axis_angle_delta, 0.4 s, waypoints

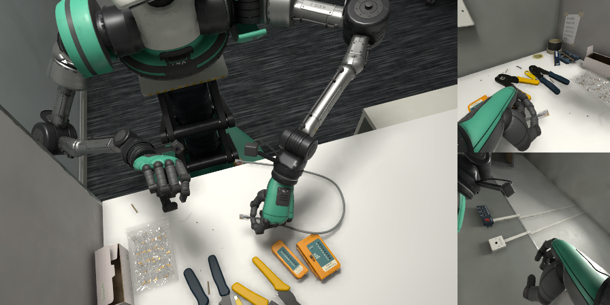R 580 -62 246, 97 8 -23, 15 55 82, 18, tips 17 24 106, 17 70 107, 6 43 74, -10 40 66, -21 39 60. L 568 77 57, -14 -48 -86, -98 19 5, 0, tips 18 -37 107, 19 -51 109, 7 -45 62, -10 -43 55, -22 -42 51. Camera 842 19 791, -54 6 -84, 24 97 -9

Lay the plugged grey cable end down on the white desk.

right position: 0.1 -0.4 0.2; rotation: -0.13 0.01 -0.99 0.2; gripper: 1.8; thumb: 0.0 0.0 0.0; index: 0.1 0.1 0.1; middle: 0.0 0.0 0.0; ring: 0.0 0.0 0.0; little: 0.0 0.0 0.0
left position: -1.3 -0.6 -5.2; rotation: 0.86 -0.51 0.00 8.1; gripper: 0.0; thumb: 0.1 -0.9 -0.5; index: 0.2 0.9 -0.7; middle: 0.0 0.0 0.0; ring: 0.0 0.0 0.0; little: 0.1 0.1 0.1
